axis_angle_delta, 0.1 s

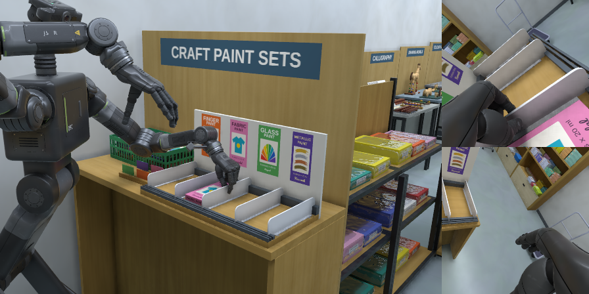R 381 -326 404, 0 0 -100, 100 0 0, 96, tips 15 -12 123, 21 106 124, 4 106 125, -13 107 122, -28 104 102. L 564 119 61, 9 -8 -99, -76 64 -12, 0, tips 15 -46 122, 16 -57 125, 7 -45 63, -10 -43 56, -22 -42 51. Base. Camera 596 -1321 613, -4 96 -26, 100 4 2

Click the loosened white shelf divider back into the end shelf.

right position: 0.1 0.0 0.0
left position: 0.2 -0.3 0.1; rotation: 0.53 0.84 -0.16 0.6; thumb: 0.9 -4.5 -3.7; index: 1.3 5.2 -4.1; middle: 0.0 0.0 0.0; ring: 0.0 0.0 0.0; little: 0.0 0.0 0.0
